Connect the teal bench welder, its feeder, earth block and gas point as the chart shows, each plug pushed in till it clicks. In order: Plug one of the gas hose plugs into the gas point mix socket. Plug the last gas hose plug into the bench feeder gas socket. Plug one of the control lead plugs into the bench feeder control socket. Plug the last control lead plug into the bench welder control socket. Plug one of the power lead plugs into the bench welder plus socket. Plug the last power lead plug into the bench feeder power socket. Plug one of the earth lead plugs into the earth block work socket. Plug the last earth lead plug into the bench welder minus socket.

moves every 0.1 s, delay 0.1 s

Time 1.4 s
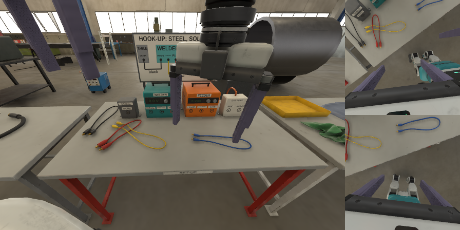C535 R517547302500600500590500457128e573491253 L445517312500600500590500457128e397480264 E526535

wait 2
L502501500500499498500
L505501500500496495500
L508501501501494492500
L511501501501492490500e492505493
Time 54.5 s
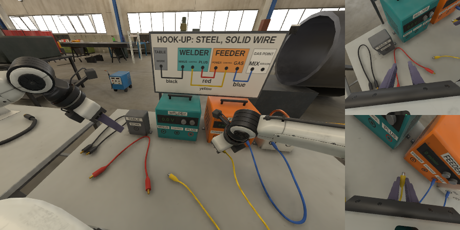C535 R555607337514589543591470531017e600531257 L443576339527588540583500444040e367541270 E526535

R538506505503522488500
R521507510502522488500
R510512517501516490500e464510525
R505516523501509494500
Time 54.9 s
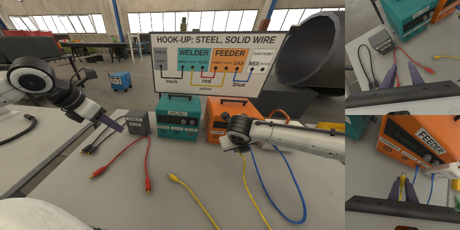C535 R576610339545581537588453495017e594534262 L443577339527588540583500444040e367541270 E526535

R504516523501504497500
R503513518
R500507510
R499502504
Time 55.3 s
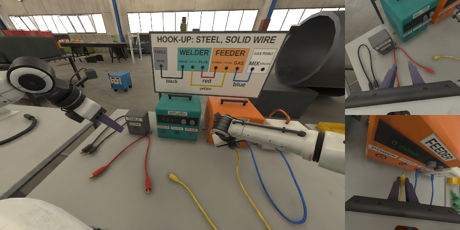C535 R579616348554578532584447487017e583540268 L443577339527588540583500444040e367541270 E526535

hold
hold
hold
hold
R500500506
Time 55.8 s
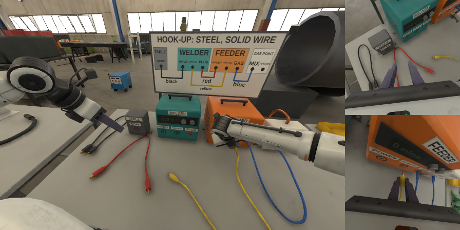C535 R579617350553578533584448487017e582540268 L443577339527588540583500444040e367541270 E526535

R501500513499501500500
R501501514
R501500511
R501499508
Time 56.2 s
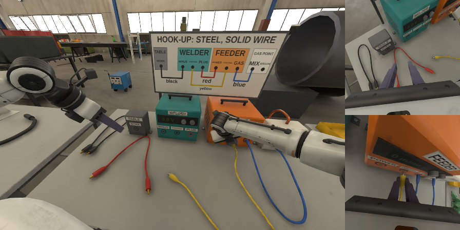C535 R579618354554578532584448487017e578542270 L443577339527588540583500444040e367541270 E526535

R501500507
R501500507
R502500509
R502500510
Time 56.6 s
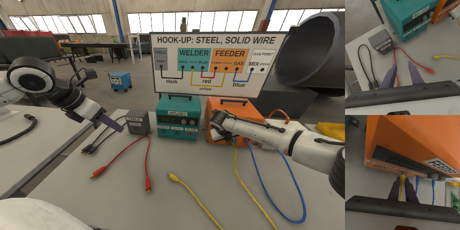C534 R579617356554579530584447487017e576544271 L443576339527588540583500444040e368541271 E526535

hold
hold
R501500502
R500500495
